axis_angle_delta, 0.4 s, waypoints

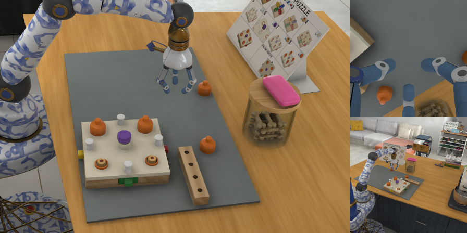R 535 -140 133, 4 1 -100, 97 25 4, 42, tips 0 -29 147, 25 14 147, -25 14 146. Base. Camera 13 -1401 1152, 30 71 -64, 94 -32 9

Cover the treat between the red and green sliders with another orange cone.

position: 13.6 9.3 -2.1; rotation: -0.39 0.08 0.92 1.4; gripper: 4.2; thumb: 0.0 0.0 -0.1; index: 0.0 0.0 -0.1; middle: 0.0 0.0 0.0
base: 0.0 0.0 0.0
